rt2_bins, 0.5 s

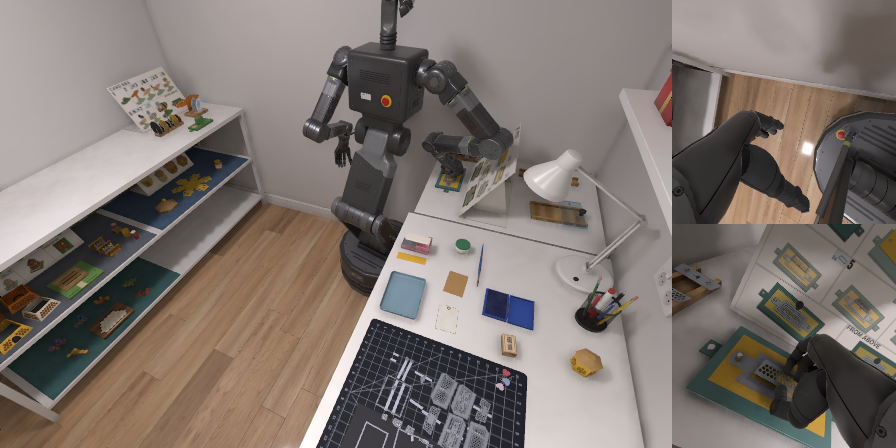R 152 -291 779, 16 2 -99, 25 -97 2, 10, tips 18 28 106, 18 63 108, 6 43 69, -10 41 62, -21 40 56. L 69 298 688, -29 -45 -85, -34 -78 53, 96, tips 15 12 123, 21 -106 124, 4 -106 125, -13 -107 122, -28 -104 102. Base. Camera -1214 -748 1710, 55 50 -67, 63 -77 -6

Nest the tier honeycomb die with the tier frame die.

0 127 128 123 131 136 133 235 128 128 128 128 128 128 128 128 128 128 128 128 128 128 128 128 128 128 128 128 128 0 128 128 128 128 128 128 128 128 128 128 128 128 128 128 128 128 128 128
